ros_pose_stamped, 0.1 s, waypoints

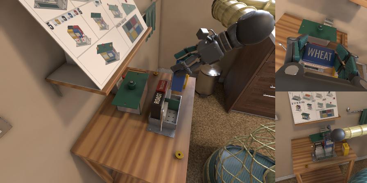R 638 109 266, 76 14 -64, 18 -98 0, 76. Camera 541 567 581, 38 -59 -71, -87 -49 -7
pose: {position: {x: 0.6380, y: 0.1093, z: 0.2662}, orientation: {x: -0.902, y: -0.083, z: -0.423, w: 0.036}}
gripper: {position: 0.0758}

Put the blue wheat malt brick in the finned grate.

pose: {position: {x: 0.6354, y: 0.1070, z: 0.2561}, orientation: {x: -0.902, y: -0.082, z: -0.423, w: 0.036}}
gripper: {position: 0.0670}
